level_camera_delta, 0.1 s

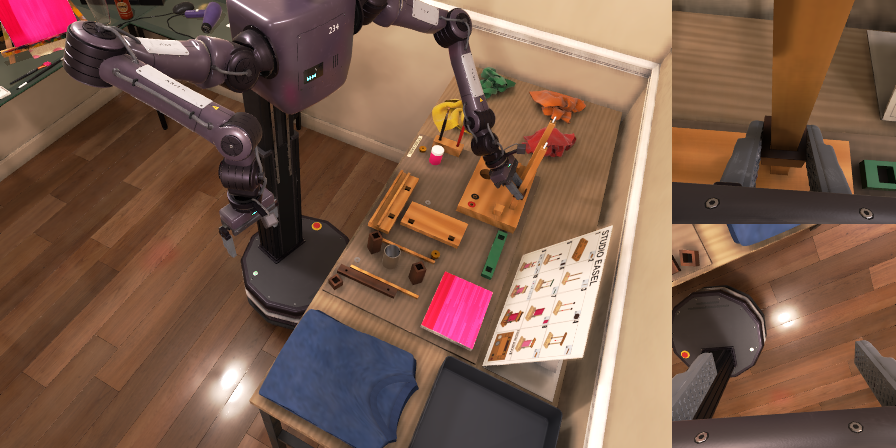R -161 852 611, 0 100 0, -70 0 -72, 110. L 636 1098 984, 68 65 -35, -47 0 -89, 31. Base. Camera 2000, 3 80 61, 100 -3 0

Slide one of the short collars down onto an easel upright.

R500500500 L500538501500500500469
